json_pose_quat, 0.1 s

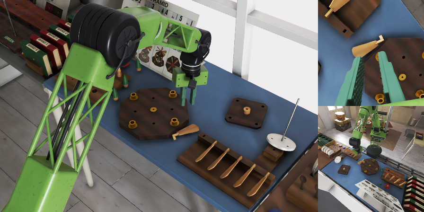R 900 -95 918, -21 2 -98, -67 73 16, 24. Base. Camera -95 -575 1950, 63 37 -68, 46 -89 -6
{"arm": {"position": [0.900, -0.095, 0.918], "rotation": [0.094, 0.367, -0.924, -0.048], "gripper": 0.024}, "base": [0.000, 0.000, 0.000]}

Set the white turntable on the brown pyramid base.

{"arm": {"position": [0.926, -0.148, 0.924], "rotation": [0.124, 0.453, -0.882, -0.046]}}
